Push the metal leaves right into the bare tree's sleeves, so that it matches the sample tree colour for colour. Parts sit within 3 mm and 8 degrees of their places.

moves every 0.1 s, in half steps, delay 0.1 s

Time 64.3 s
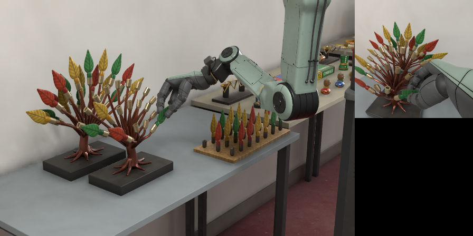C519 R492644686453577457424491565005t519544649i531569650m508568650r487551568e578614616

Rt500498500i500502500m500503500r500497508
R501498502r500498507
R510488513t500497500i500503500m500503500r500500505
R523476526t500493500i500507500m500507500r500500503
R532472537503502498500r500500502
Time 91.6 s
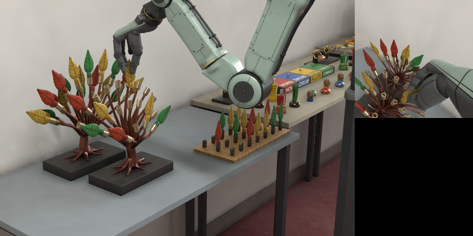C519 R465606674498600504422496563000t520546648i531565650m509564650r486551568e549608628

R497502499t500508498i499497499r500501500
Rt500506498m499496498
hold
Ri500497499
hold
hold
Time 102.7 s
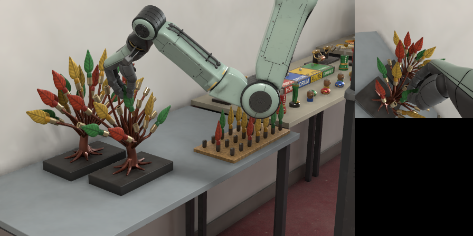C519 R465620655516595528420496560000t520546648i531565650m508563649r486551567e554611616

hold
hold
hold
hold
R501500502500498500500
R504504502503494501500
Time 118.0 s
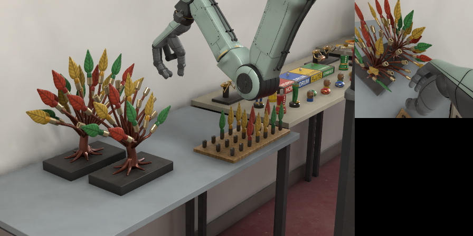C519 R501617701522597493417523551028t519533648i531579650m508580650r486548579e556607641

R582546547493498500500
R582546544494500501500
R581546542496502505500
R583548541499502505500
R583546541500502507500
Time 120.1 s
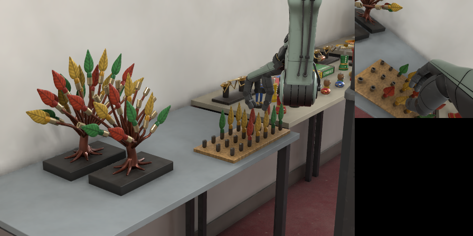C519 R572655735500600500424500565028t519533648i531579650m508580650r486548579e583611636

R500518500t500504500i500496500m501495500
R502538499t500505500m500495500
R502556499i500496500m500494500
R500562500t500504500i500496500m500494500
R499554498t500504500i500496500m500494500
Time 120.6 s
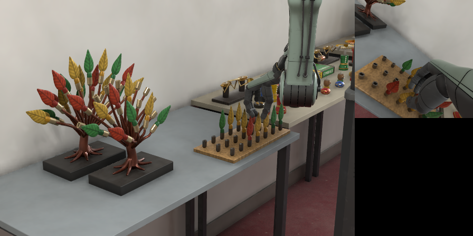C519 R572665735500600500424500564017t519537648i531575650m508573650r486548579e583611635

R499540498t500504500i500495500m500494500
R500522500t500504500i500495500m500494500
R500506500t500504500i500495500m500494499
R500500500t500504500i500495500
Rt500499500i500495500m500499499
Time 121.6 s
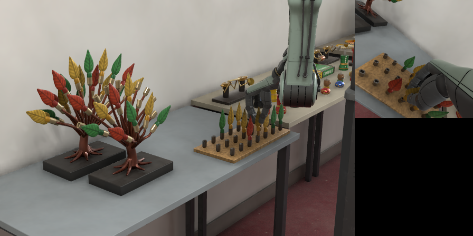C519 R572666735501600500423501564002t520544648i530566650m508564650r486548577e583611635

R461410498501480478500r500500497
R442412493499480475500r500500497
R426420486498482478500r500501497
R417428478498484480500
R413438471498486485500r500501497
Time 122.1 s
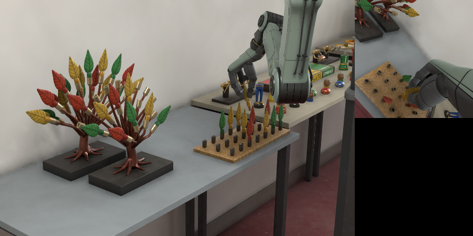C519 R558642732522598503415518550001t520545648i530566650m508564650r486549572e578610639

R409444468497488488500
R409450466497492490500t500509497r500501497
R407452462499494494500
R406456460500494496500
R408458459501494495500r500502499
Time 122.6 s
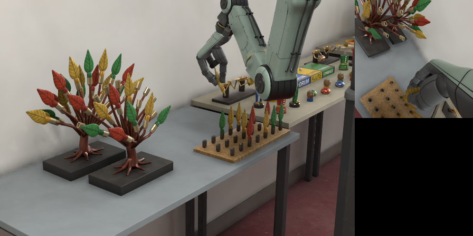C519 R533627723532595504413527542001t519545648i530566650m508564650r486550568e569609643

R409458457502496496500
R408458455503496501500
R410460454504496502500
R411460453505498501500
R413460452507500503500
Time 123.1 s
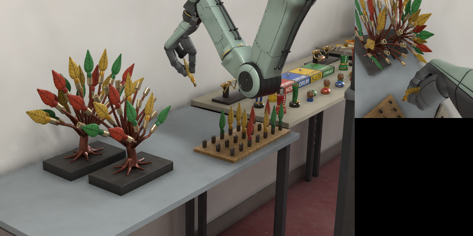C519 R508616710534594509412528539001t519545648i530566650m508564650r486552567e558606644

R414460449508500505500
R413462447507502508500
R414462446507502508500
R416462445508502509500
R416464445509504511500
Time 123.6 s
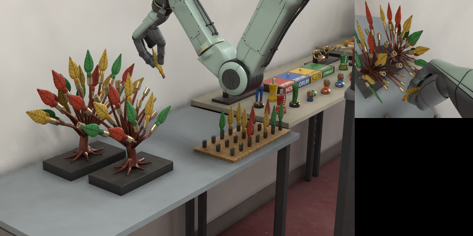C519 R483605696529594516412520542001t519545648i530566650m508564650r486552567e545604641

R415466444507506512500
R417468440507508512500
R416474438508510514500
R417484435508512516500
R420498436508514516500
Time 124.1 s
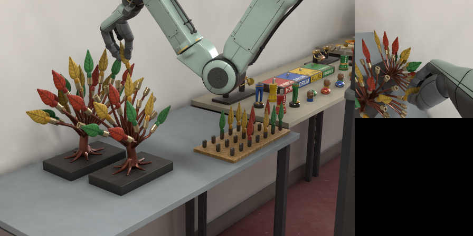C519 R459596679520596522414506550001t519545648i530566650m508564650r486552567e532600634

R429512440506518515500
R448516456505518513500
R470514474505514509500
R488508488503506505500
hold
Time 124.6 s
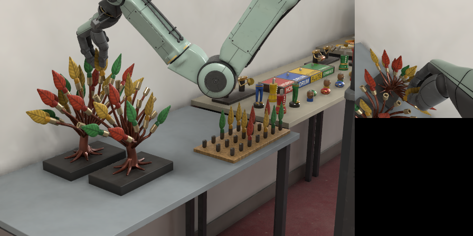C519 R444599667513596525422494563001t519545648i530566650m508564650r486552567e528599624

R501500502
hold
hold
hold
R503502501499498498500
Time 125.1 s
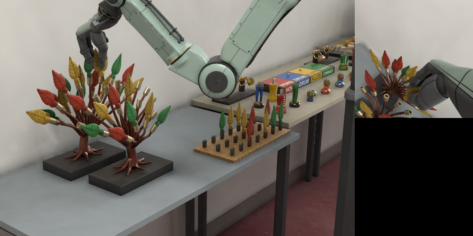C519 R444599667512596525422494562001t519545648i530566650m508564650r486552567e528600624

R504506500496496498500
R504508500496494498500
R504506500498492497500
R504506500498494497500
R504508500497496499500
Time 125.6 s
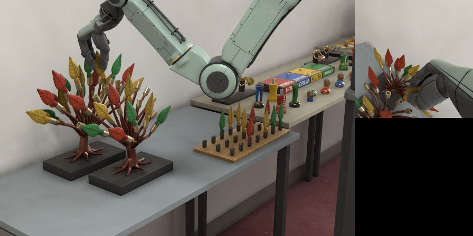C519 R445601667513596524419497559001t519545648i530566650m508564650r486552567e529600624

R503510501497496499500
R502510503
R502512503500500500500
R501512502
R501510502t499509497
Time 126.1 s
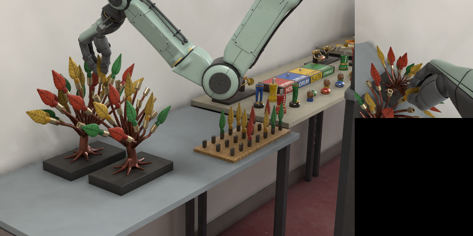C519 R446604667513597522418498557001t519545648i530566650m508564650r486552567e531601625

R503510501
R504510502
R502510503
R501510502
R501510502
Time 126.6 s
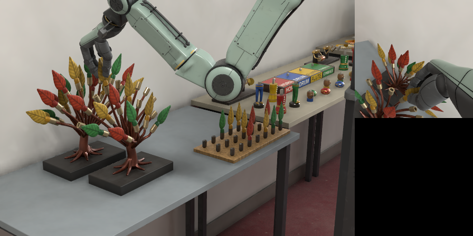C519 R447607668513597522418498557001t519544648i530566650m508564650r486552567e533602625

R501510502
R503506501
R503504501
hold
hold
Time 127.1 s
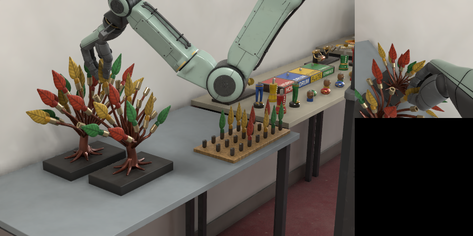C519 R447608668513597523418498557001t519545648i530566650m508564650r486552567e534602625

Rt500505499i500497499m500497499
R503504501t500501500i500499500m500499500
Rt500499500i500501500m500501500
hold
R502504499t500499500i500501500m500501500
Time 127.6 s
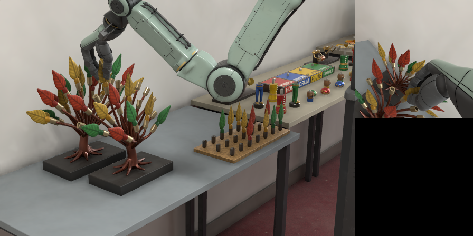C519 R447608668513597523418498557004t519543649i531567650m508565650r486552567e534603625

Ri500502500m500501500
Rt500497500i500504500m500504500
hold
Rm500504500r500498503
R500498500t501500500m500503500r500497507
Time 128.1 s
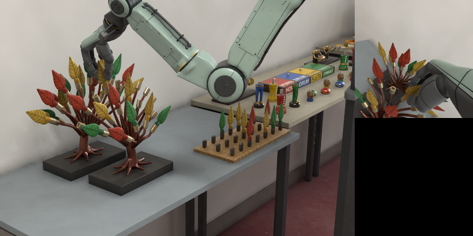C519 R447609668513597522418498557011t519540648i531571650m508569650r486552567e534603624

R498480497t501497500i500504500m500506500r500497508
R495462496t500493500i500507500m500508500r500499507
R504458511496500500500i500508500m500508500r500500505
R521466534491500501500t500496500i500505500r500500504
R542482559489500502500
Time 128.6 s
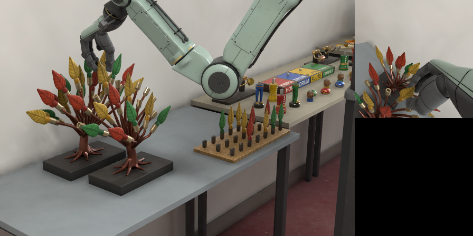C519 R448601669513597520418499557026t519534648i531578650m508579650r486549578e531601626

R560498576487500501500
R570514575486498497500
R575524567488496496500
R576532557487496494500
R577534552487496494500
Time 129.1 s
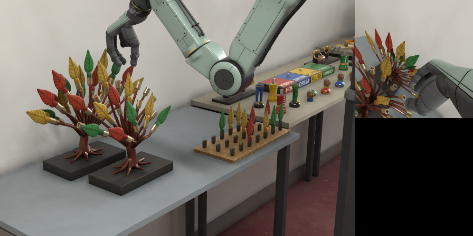C519 R466604688514599509417507555027t519533648i531579650m508580650r486549580e538602637

R581538549490496494500
R583542546490494494500
R583544541488494496500
R582544540489496497500
R583546537490498499500
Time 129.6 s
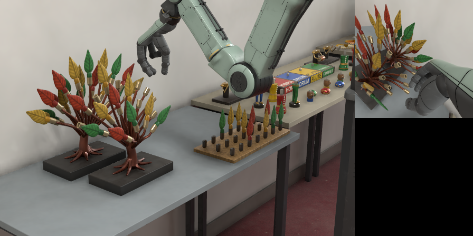C519 R488615700518598498415517549027t519533648i531579650m508580650r486549580e551606641

R584546536491498501500
R586546535494500501500
R585546533495502503500
R587546532496502505500
R586546530499504505500
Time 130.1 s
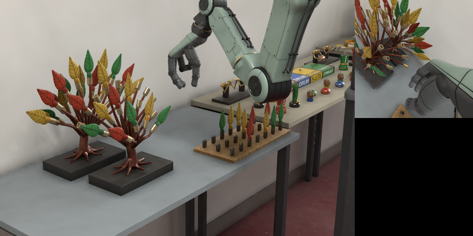C519 R510627709516598491414519547027t519533648i531579650m508580650r486549580e564609640

R587546529500504504500
R587544529501506506500
R588544527502508508500
R590546525504510507500
R589546524506512506500
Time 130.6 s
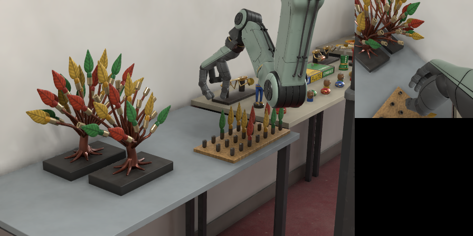C519 R536641718508599490416512552027t519533648i531579650m508580650r486549580e574611634

R589542524509512507500
R587540520510512506500
R580538517512512504500
R563530511511512503500
R542520508507508500500
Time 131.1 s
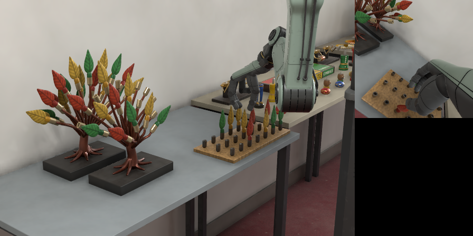C519 R560652724500600498422501562027t519533648i531579650m508580650r486549580e580613627

R522510506504504500500
hold
hold
hold
R497516499499500498500t500501500i500499500m500498500
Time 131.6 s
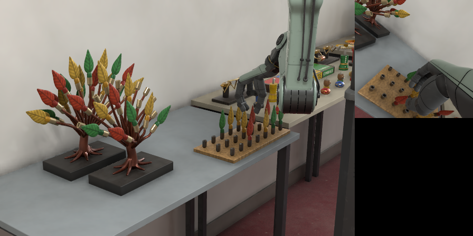C519 R564654725500600501424499565027t519533648i531579650m508580650r486549580e580613625

R496534498497500499500t500505500i500496500m500495500
R498546497i500496500m500495500
R499550498t500504500i500495500m500495500
R500542500t500504500i500495500m500495500
R500528500i500495500m500495500
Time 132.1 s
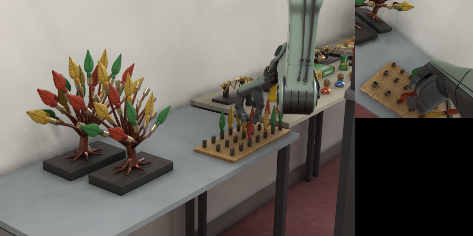C519 R563665725500600499424501565017t519538648i531574650m508573650r486549580e580613625

R500514500t500504500i500495500m500494500
Rt500504500i500495500m500494500
Rt500504500i500495500m500494500
Rt500504500i500495500m500495500
Rt500502500i500495500m500499499
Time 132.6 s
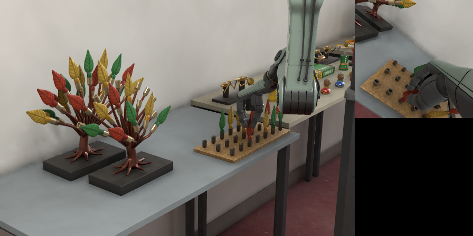C519 R563668725500600500424500565003t520543649i531566650m508565651r486549580e580613624

Rt500503499i500499499m500498498r500500499
R500498500t501507497i499499498m500496497r500500497
R500480500t501510496i499498498m500495497r500500496
R497458499t501509497m499495498r500500496
R479446496494502506500i499496499r500500497
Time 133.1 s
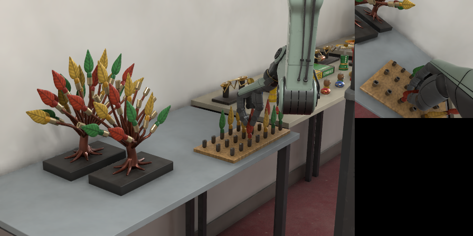C519 R563665725500600500424500565000t520545648i531565649m509564649r486549576e580613624

R456444493490504511500r500500497
R436446490488504514500r500501497
R422452486486502520500r500501497
R417454482487498522500t500508498r500501497
R416456480486498520500
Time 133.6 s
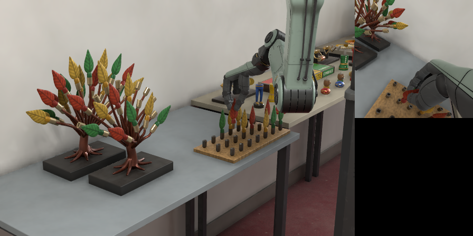C519 R547650722487599490425497566000t520545648i530565650m508563649r486550571e579613627

R416456480486498520500r500501497
R416456480486496520500
R418456479488496519500
R417456478488498519500
R417454478486498520500
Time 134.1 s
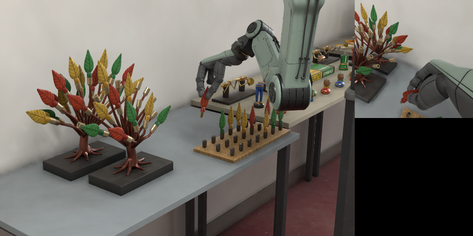C519 R523637715471593478424492565000t520545648i530565650m508563649r486551568e577612630

R418454477485498518500
R419456474486498515500
R420458471483498515500
R423460469480498514500
R429466470481500511500
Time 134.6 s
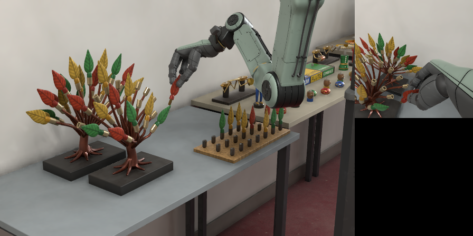C519 R499625707459583464424491565000t520545648i530565650m508563649r486551568e573611634

R447476478482502506500
R467486485485502502500
R486496492
hold
R502500499
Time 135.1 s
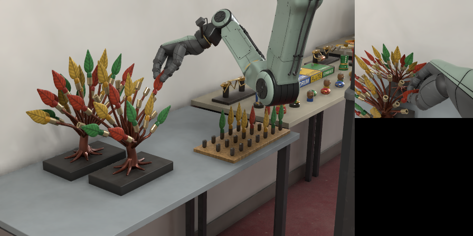C519 R489620702456577454425497566000t520545648i530565650m508563649r486551568e569610637

hold
hold
hold
R499500498501500502500m500497498r500501499
R498502497500498504500
R498504497501496506500
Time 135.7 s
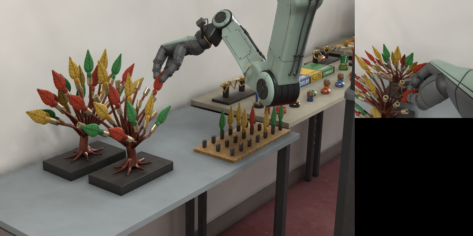C519 R489620702455577454425495566000t520545648i530565650m508564649r486551567e570610636

R498506497504494507500
R499506494504494507500
R498506492501494506500
R497506495500496504500
R495508496
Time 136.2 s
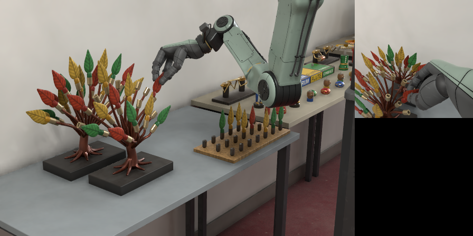C519 R488622700453575453422489562000t520545648i530565650m508564649r486552567e570611635

R494508494
R496508493
R496508493
R496508493
R497508495
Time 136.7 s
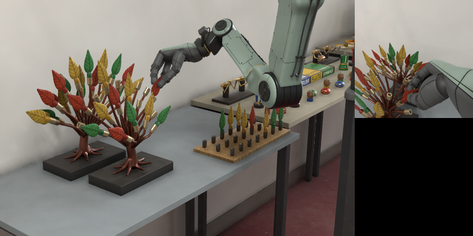C519 R487624698453575453422489562000t520545648i530565650m508564649r486552567e571611633

R495508496
R495508496
R496508493
R496508493
R495508496
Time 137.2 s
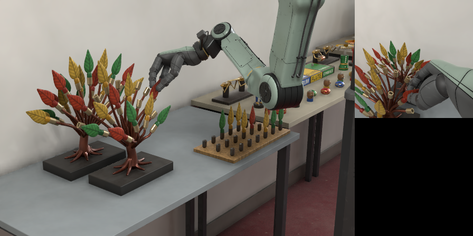C519 R486626697453575453422489562000t520545648i530565650m508564649r486552567e571611632

hold
R499502498
hold
hold
Rt500504498i500498499m500498499
R500502496t500501500i500499500m500499500
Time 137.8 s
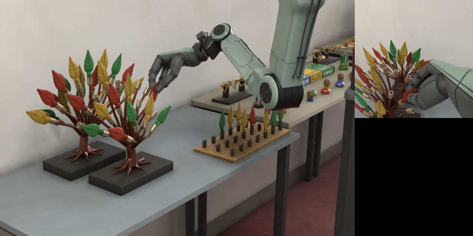C519 R485627697453575453422489562000t520545648i530565650m508564649r486552567e571612631

Rt500499500i500501500m500501500
R499502498
Rt500499500i500501500m500501500
Rt500499500i500502500m500502500
Rt500496500i500504500m500504500
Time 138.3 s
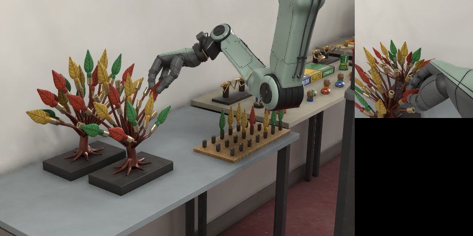C519 R485627696453575453422489562004t519543648i531567650m508565649r486552567e571612631

R505494504t500498500i500503500m500502500
R513478513t500495500i500506500m500507500r500498505
R523466526503500501500t500492500i500508500m500510500r500497508
R533464539505500501500t500492500i500508500m500510500r500498509
R547474547508500502500t500496500r500499507
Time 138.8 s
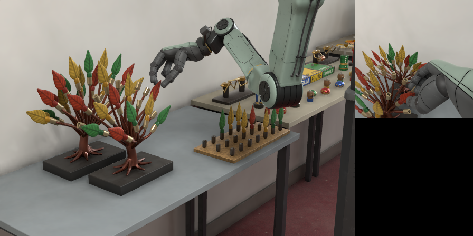C519 R489622700452575455422488562021t519536648i531576650m508576649r486549573e571611634

R564494553513502499500
R577512552515502494500i500501500r500500502
R583524548514502489500r500500501
R582530544513502487500r500500501
R580532541512502486500
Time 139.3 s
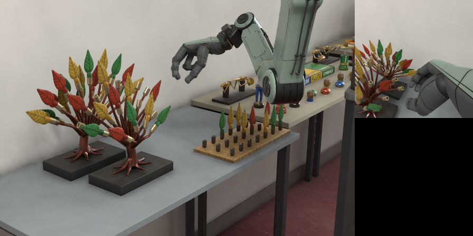C519 R509624715455582465423484561027t519533648i531579650m508579649r486548579e574610639

R582534540512502486500
R582536540511502484500
R582536535511502484500
R582536532513504483500
R582536532513504483500
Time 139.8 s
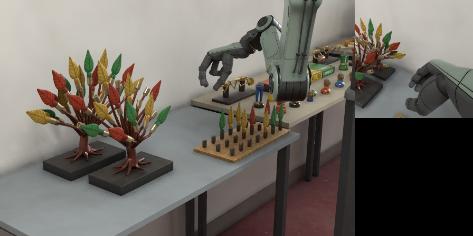C519 R532634726466591476422487561027t519533648i531579650m508579649r486548579e578609642

R582536532510504482500
R583536534512504481500
R583536534512504481500
R584534531512504481500
R583534530512504481500
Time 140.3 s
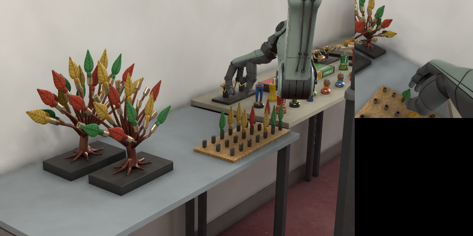C519 R556644736481597488423493563027t519533648i531579650m508580649r486548579e583609644

R582536528514502480500
R577534528513502478500
R565528524510502482500
R548522518508502486500
R528514511506500490500
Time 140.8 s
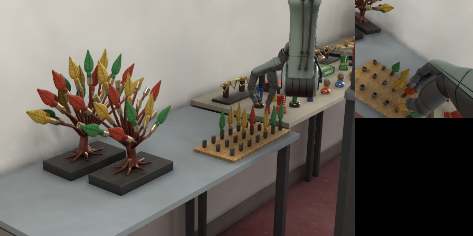C519 R578653744497600498424499564027t519533648i531579650m508579649r486548579e587608646

hold
R502500499
hold
hold
R499516498t500502500i500498500m500498500
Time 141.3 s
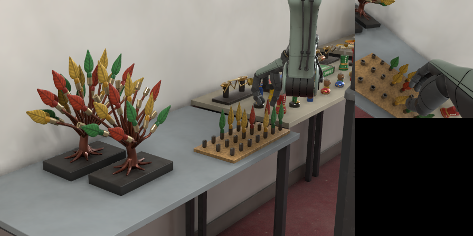C519 R580655745500600500423500564027t519533648i531579650m508580649r486548579e587608647

R499534498500502500500t500504500i500496500m500496500
R500546500i500496500
R500548500t500503500i500496500m500496500
R500540500t500503500i500496500m500496500
R500530500t500503500i500496500m500496500
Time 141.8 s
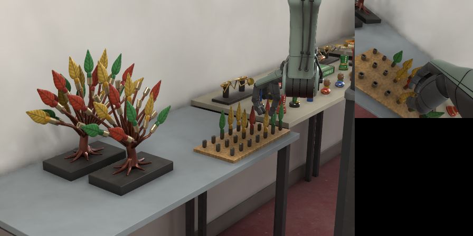C519 R580665745500600500424500565018t519538648i531574650m508574649r486548579e587608646

R500516500t500503500i500496500m500496500
Rt500503500i500496500m500496500
Rt500503500i500495500m500496500
Rt500503500i500495500m500496500
Rt500504500i500495500m500496500
